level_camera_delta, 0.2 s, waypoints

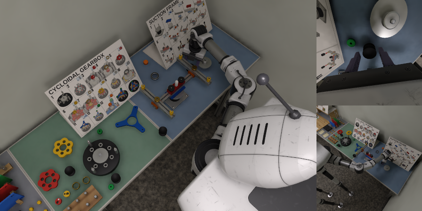R 193 1173 845, -5 99 -11, 91 0 -41, 54. Base. Camera 1227, 1 89 45, 100 -1 0

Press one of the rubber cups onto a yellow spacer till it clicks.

R500519498500501500500
